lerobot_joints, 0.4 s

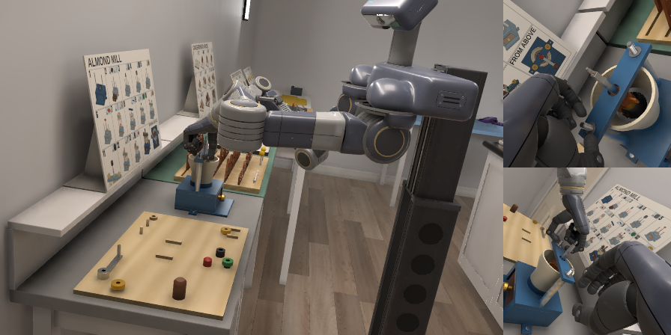R joints 58 48 -28 84 98 -102 -58, 471 -283 216, 22 48 -85, 31 79 53, 20, tips 15 30 124, 21 64 125, 4 64 125, -12 65 122, -28 67 109. L joints 14 90 -88 91 58 -68 52, 520 -61 163, 6 3 -100, -86 50 -3, 13, tips 17 -27 107, 17 -67 108, 7 -44 73, -10 -41 62, -22 -39 58. Torso joints 589. Base. Camera 272 1210 549, 7 -95 -29, -99 -11 13
{"right_j1.pos": 57.9, "right_j2.pos": 47.8, "right_j3.pos": -27.7, "right_j4.pos": 84.2, "right_j5.pos": 97.9, "right_j6.pos": -102.4, "right_j7.pos": -58.1, "right_grip.pos": 20, "right_thumb_x.pos": 14.6, "right_thumb_y.pos": 29.7, "right_thumb_z.pos": 124.1, "right_index_x.pos": 21.0, "right_index_y.pos": 64.4, "right_index_z.pos": 125.5, "right_middle_x.pos": 4.1, "right_middle_y.pos": 64.0, "right_middle_z.pos": 125.5, "right_ring_x.pos": -12.4, "right_ring_y.pos": 64.6, "right_ring_z.pos": 121.7, "right_little_x.pos": -27.6, "right_little_y.pos": 66.8, "right_little_z.pos": 109.4, "left_j1.pos": 13.8, "left_j2.pos": 89.6, "left_j3.pos": -88.0, "left_j4.pos": 90.8, "left_j5.pos": 57.8, "left_j6.pos": -68.1, "left_j7.pos": 51.7, "left_grip.pos": 14, "left_thumb_x.pos": 17.5, "left_thumb_y.pos": -27.2, "left_thumb_z.pos": 106.7, "left_index_x.pos": 17.3, "left_index_y.pos": -66.6, "left_index_z.pos": 107.6, "left_middle_x.pos": 6.5, "left_middle_y.pos": -43.8, "left_middle_z.pos": 72.5, "left_ring_x.pos": -10.1, "left_ring_y.pos": -41.3, "left_ring_z.pos": 62.3, "left_little_x.pos": -21.7, "left_little_y.pos": -39.3, "left_little_z.pos": 57.8, "t1.pos": 589.1, "forward.pos": 0.0, "left.pos": 0.0, "turn_left.pos": 0.0}

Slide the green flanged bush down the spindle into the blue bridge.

{"right_j1.pos": 57.9, "right_j2.pos": 47.8, "right_j3.pos": -27.7, "right_j4.pos": 84.2, "right_j5.pos": 97.9, "right_j6.pos": -102.5, "right_j7.pos": -58.1, "right_grip.pos": 21, "right_thumb_x.pos": 14.7, "right_thumb_y.pos": 29.4, "right_thumb_z.pos": 124.2, "right_index_x.pos": 21.0, "right_index_y.pos": 64.4, "right_index_z.pos": 124.7, "right_middle_x.pos": 4.1, "right_middle_y.pos": 64.8, "right_middle_z.pos": 124.7, "right_ring_x.pos": -12.4, "right_ring_y.pos": 64.6, "right_ring_z.pos": 121.8, "right_little_x.pos": -27.6, "right_little_y.pos": 67.4, "right_little_z.pos": 109.2, "left_j1.pos": 13.7, "left_j2.pos": 89.9, "left_j3.pos": -87.6, "left_j4.pos": 90.8, "left_j5.pos": 58.2, "left_j6.pos": -68.4, "left_j7.pos": 51.5, "left_grip.pos": 14, "left_thumb_x.pos": 17.4, "left_thumb_y.pos": -27.2, "left_thumb_z.pos": 106.7, "left_index_x.pos": 17.1, "left_index_y.pos": -66.8, "left_index_z.pos": 107.6, "left_middle_x.pos": 5.8, "left_middle_y.pos": -43.9, "left_middle_z.pos": 73.9, "left_ring_x.pos": -10.0, "left_ring_y.pos": -40.3, "left_ring_z.pos": 65.3, "left_little_x.pos": -21.2, "left_little_y.pos": -38.8, "left_little_z.pos": 59.7, "t1.pos": 589.1, "forward.pos": 0.1, "left.pos": 0.0, "turn_left.pos": 0.0}
